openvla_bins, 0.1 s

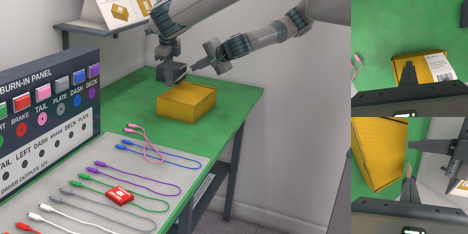R 76 -197 1599, -56 19 81, -46 -88 -12, 0. L -25 -132 1561, 2 84 54, 42 -50 76, 0. Base. Camera 629, 7 -91 -40

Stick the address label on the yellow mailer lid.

128 129 126 128 128 128 0 128 128 128 128 128 128 2 128 128 128
